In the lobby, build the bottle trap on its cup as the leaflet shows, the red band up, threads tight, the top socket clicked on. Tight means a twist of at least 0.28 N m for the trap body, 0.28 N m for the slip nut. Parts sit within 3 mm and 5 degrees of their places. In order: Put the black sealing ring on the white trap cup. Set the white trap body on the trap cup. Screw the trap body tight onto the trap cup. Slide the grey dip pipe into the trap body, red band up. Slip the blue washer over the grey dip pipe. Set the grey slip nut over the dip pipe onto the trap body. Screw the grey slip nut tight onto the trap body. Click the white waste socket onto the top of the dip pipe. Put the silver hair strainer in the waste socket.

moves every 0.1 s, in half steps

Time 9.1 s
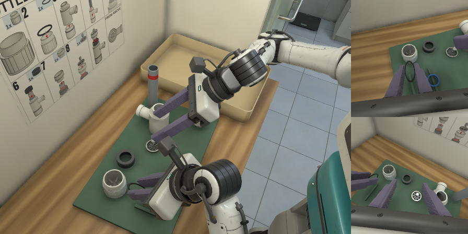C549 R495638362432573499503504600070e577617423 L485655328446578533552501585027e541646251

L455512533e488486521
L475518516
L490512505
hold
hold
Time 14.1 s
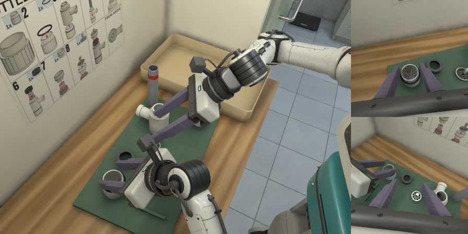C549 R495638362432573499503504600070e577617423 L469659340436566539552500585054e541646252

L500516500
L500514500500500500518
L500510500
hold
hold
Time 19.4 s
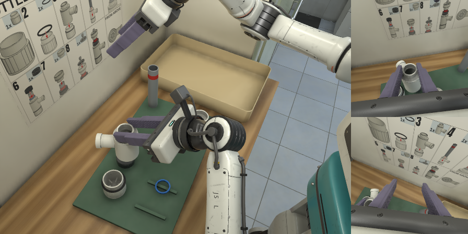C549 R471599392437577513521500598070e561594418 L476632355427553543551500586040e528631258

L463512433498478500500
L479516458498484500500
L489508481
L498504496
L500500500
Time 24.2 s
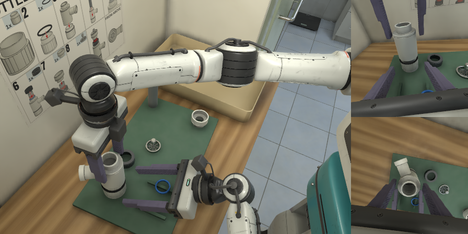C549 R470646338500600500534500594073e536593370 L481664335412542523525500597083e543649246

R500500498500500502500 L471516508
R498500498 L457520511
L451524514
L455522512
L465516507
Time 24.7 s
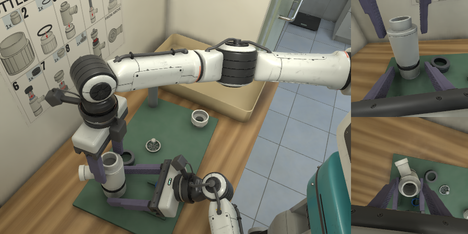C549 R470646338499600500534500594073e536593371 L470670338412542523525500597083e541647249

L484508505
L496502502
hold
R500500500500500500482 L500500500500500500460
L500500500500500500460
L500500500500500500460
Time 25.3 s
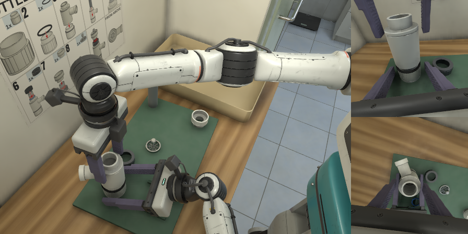C549 R470646338499600500534500594073e536593371 L468671339412542523525500597083e540646249

hold
L500500500500500500460
R500500500500500500493 L500500500500500500490
R500500500500506500500 L500500500500500500490
R500500500500542500504 L500500500500500500490
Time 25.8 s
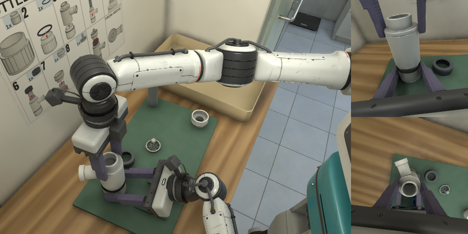C549 R470646338499600500535500594059e536593371 L468671339412542523525500597058e540646249

R500500500498582500500
R500500500498600500500
R500500500500602500500
R500500498500600500500e500500498
R500500500498600500500
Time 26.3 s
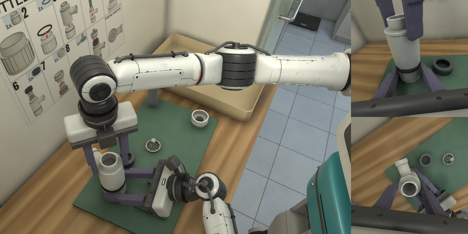C549 R470646338500600500595500531059e536594370 L468671339412542523525500597058e540646249

R500502500498602500500
R500502500500602500500
R500502500500602500500
R500502500500602500500
R500502500500602500500
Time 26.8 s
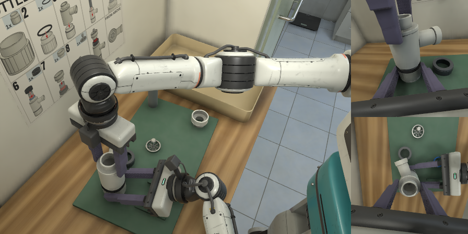C549 R470646338500600500579500438059e536596368 L468671339412542523525500597058e540646249

R500502500500600500500
R500502500498600500500e500504500
R500502500498602500500
R500502500498602500500
R500502500500602500500
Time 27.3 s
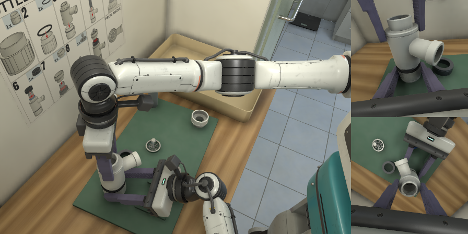C549 R470646338500600500493500400059e536598367 L468671339412542523525500597058e540646250

R500502500500602500500
R500502500498602500500
R500502500498600500500
R500502500500600500500
R500502500500602500500e502506498
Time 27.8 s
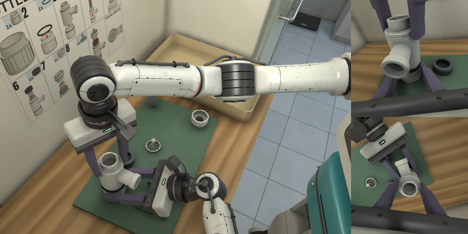C549 R470646338500600500419500442059e537600365 L468671339412542523525500597058e540646250

R500502500500602502500
R500502500500602502500
R500502500500602500500
R500502500500600500500
R500502500500594500500
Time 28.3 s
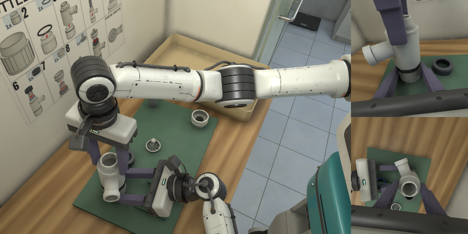C549 R470646338500600500410500544059e537602362 L468671339412542523525500597058e540646249

R500502500500558502500
R500502500500520502500
hold
hold
R500502500500498500513
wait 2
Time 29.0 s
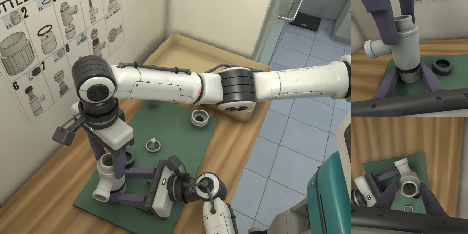C549 R470646338500600500425500566059e537603362 L468671339412542523525500597058e540646249

hold
hold
hold
R498500500500492500500
R500500500500456500500
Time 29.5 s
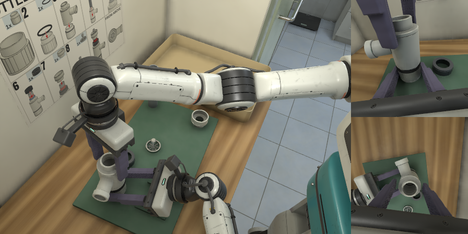C549 R470647338500600500423500564072e537603362 L468671339412542523525500597058e540646249

R500498500500418500500e499490512
R500498500500402500500
R500500500500400500500
R500500500500398500500
R500500500500398500500
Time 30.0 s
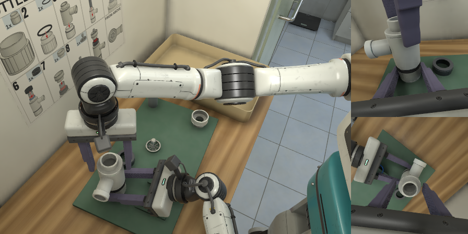C549 R470647338500600500400500490072e537601365 L468671339412542523525500597058e540646249

R500500500500398500500
R500500500500398500500
R500500500500398500500
R500500500500400500500e499486514
R500500500500400500500
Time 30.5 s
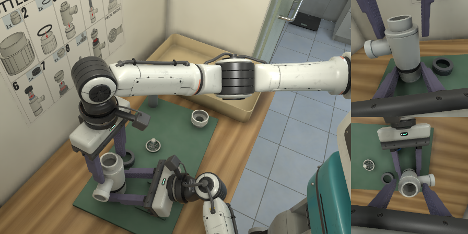C549 R470647338499600500461500408072e537599367 L468671339412542523525500597058e540646249

R500498500500398500500
R500500500500398500500
R500500502500398500500
R500500500500398500500
R500500500502398500500
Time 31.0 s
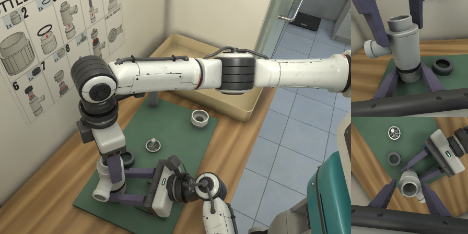C549 R470647338500600499555500417072e536597369 L468671339412542523525500597058e540646249

R500500500500398500500
R500500500500400500500
R500500500500400500500
R498500500500398500500
R498500500500398502500
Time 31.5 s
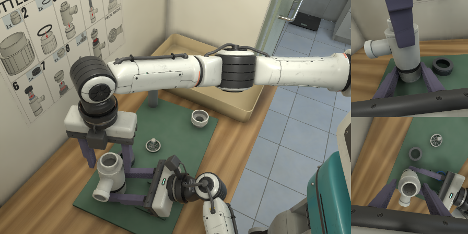C549 R470647338500600500599500489072e536595369 L468671339412542523525500597058e540646249

R500500498500398502500
R502500500500398500500e499488508
R500498500500398500500
R498498502500398500500
R500500500500398500500
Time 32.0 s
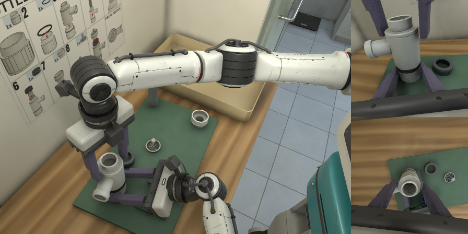C549 R470646338500600500557500582072e536593370 L468671339412542523525500597058e540646249

R500500500500398500500
R500500500500406502500
R500500498500442502500
hold
hold
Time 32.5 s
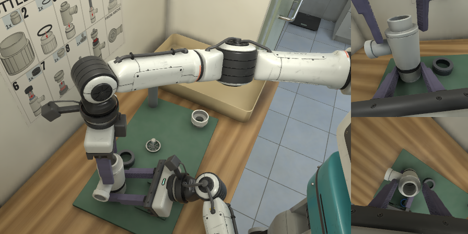C549 R470647338499600500495500600072e536593371 L468671339412542523525500597058e540646249

R500500500500500500483
hold
hold
hold
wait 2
R500500500500508500494
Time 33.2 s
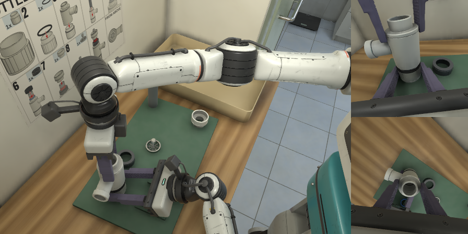C549 R470647338499600500495500600059e536593371 L468671339412542523525500597058e540646249

R500500500500544500500
R500500500500584500500
R500500500500602498500
R500500500500604500500e498496498
R500500500500604500500
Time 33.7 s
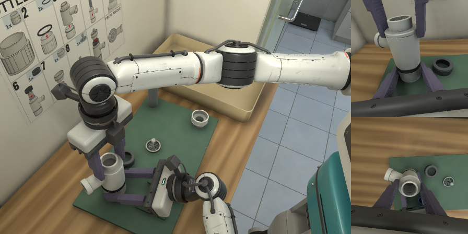C549 R470647338500600500563500577059e536593370 L468671339412542523525500597058e540646249

R500500500498604500500
R500500500498604500500
R500500500500604500500
R500500500500604500500
R500500500500604500500
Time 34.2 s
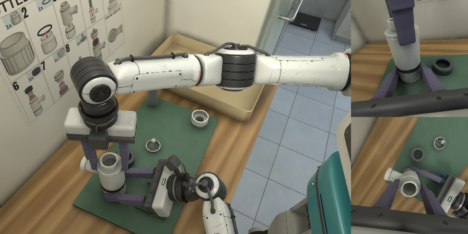C549 R470647338500600500600500498059e536595369 L468671339412542523525500597058e540646249

R500500500500604500500
R500500500498604500500
R500500500498602500500
R500500500500602500500
R500500498500604500500e500502498
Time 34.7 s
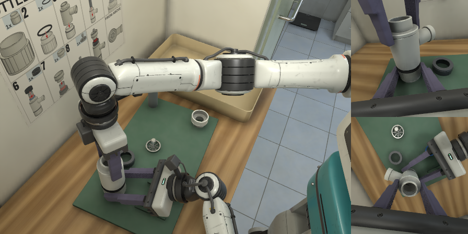C549 R470647338500600500544500410059e536598368 L468671339412542523525500597058e540646249

R502500500500604500500
R500500500498604500500
R500500500498604500500
R500500500498604500500
R500500498498604500500
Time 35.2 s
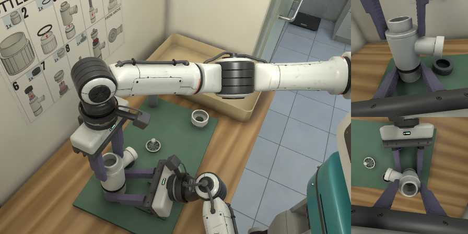C549 R470647338500600500448500414059e537599367 L468671339412542523525500597058e540646250

R500500498498604500500
R500500498500604500500
R500500500500604500500
R500500500498604502500e500506502
R500500500498604502500
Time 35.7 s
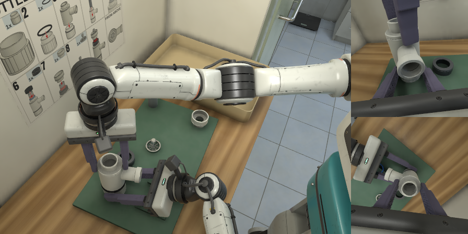C549 R470647338500600500401500488059e537601364 L468671339412542523525500597058e540646249

R500500500500604500500
R500500498500604500500
R500500498500596500500
R500500500500558500500
R500500500500520500500
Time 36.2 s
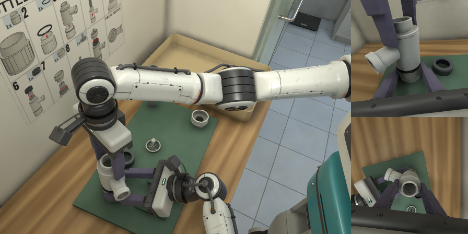C549 R470647338500600500432500574059e537603362 L468671339412542523525500597058e541646249

hold
hold
R500500500500500500513
hold
hold
hold
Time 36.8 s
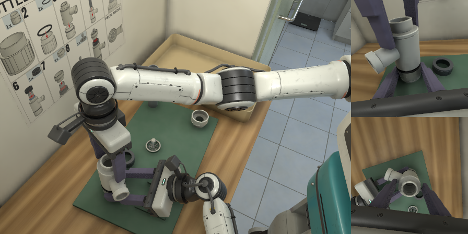C549 R470647338500600500434500575070e537603362 L468671339412542523525500597058e540646249

R500500500500492500500
R500500500500454500500
R500500500500416500500
R500500500500400502500
R500500500500396500500
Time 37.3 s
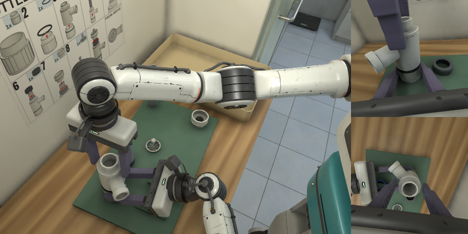C549 R470647338499600500405499530072e537603363 L468671339412542523525500597058e540646249

R500500502500396500500
R500500500500396500500e497488514
R500502500500396500500
R500500500500398500500
R500498500500396500500
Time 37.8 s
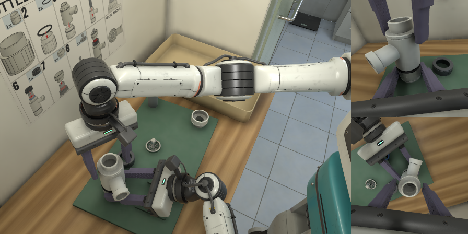C549 R470647338499600500417499444072e537600366 L468671339412542523525500597058e540646249

R500500500500396500500
R500500500500396500500
R500500500500396500500
R500500500502396500500
R500500500502396500500
